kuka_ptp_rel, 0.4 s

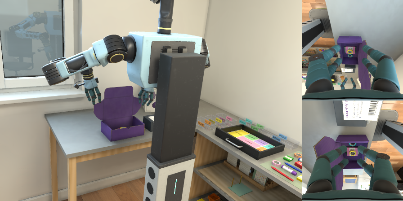R joints 58 52 -86 109 70 -65 -122, 404 -149 974, 0 22 -98, -100 0 0, 23, tips 19 -20 131, 19 19 130, -19 19 130, -19 -19 131. L joints 42 54 -57 110 73 -80 -132, 425 180 1026, -1 -25 -97, 100 1 -1, 50, tips 19 30 131, 19 -36 132, -19 -35 131, -19 32 131. Torso joints 886. Base. Camera -946 712 1542, 78 -53 -32, -53 -84 9

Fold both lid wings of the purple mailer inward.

R: PTP_REL {A1 5.22, A2 -4.95, A3 2.63, A4 -14.05, A5 11.25, A6 -1.74, A7 -11.70}
R: GRIP(25.4)
L: PTP_REL {A1 2.65, A2 -4.96, A3 -1.00, A4 -7.56, A5 -0.42, A6 1.63, A7 1.22}
L: GRIP(28.9)
L: SET_thumb({thumb_x 0.0, thumb_y -4.5, thumb_z 0.1})
L: SET_index({index_x 0.0, index_y 7.2, index_z 0.1})
L: SET_middle({middle_x 0.0, middle_y 7.1, middle_z 0.0})
L: SET_ring({ring_x 0.0, ring_y -5.5, ring_z 0.1})
